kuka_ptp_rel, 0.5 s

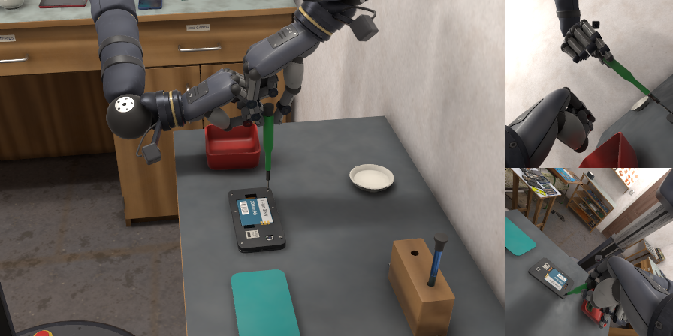R joints 72 1 -99 50 104 -103 -149, 475 -35 1021, -5 3 -100, -95 -31 3, 1, tips 15 37 124, 15 62 125, 7 45 63, -10 43 56, -22 42 51. L joints 16 17 -82 80 -79 -88 106, 464 77 961, 83 26 -49, -51 2 -86, 0, tips 21 -44 81, 17 -48 124, 6 -44 74, -10 -40 66, -23 -38 60. Torso joints 921. Base. Camera 509 -868 1489, -6 83 -56, 100 7 -1

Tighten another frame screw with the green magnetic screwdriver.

R: PTP_REL {A1 -1.59, A2 7.97, A3 4.56, A4 5.57, A5 7.01, A6 9.71, A7 22.11}
R: GRIP(0.0)
L: PTP_REL {A1 0.00, A2 0.06, A3 0.00, A4 0.20, A5 0.00, A6 -0.03, A7 -0.14}
